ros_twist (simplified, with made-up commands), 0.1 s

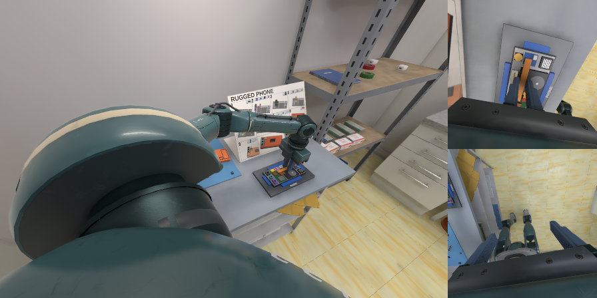R 328 -130 370, 0 0 -100, 0 -100 0, 110. L 542 312 41, 0 0 -100, -12 -99 0, 15. Base. Head 58 43. Camera 73 70 563, 39 62 -68, 85 -53 0

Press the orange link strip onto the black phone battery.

right_twist: {linear: {x: 0.000, y: 0.000, z: 0.000}, angular: {x: 0.00, y: 0.00, z: 0.00}}
right_gripper: {position: 0.110}
left_twist: {linear: {x: 0.003, y: 0.008, z: 0.025}, angular: {x: 0.00, y: 0.00, z: 0.00}}
left_gripper: {position: 0.015}
cmd_vel: {linear: {x: 0.000, y: 0.000}, angular: {z: 0.00}}
head: {pan: 0.00, tilt: 0.00}
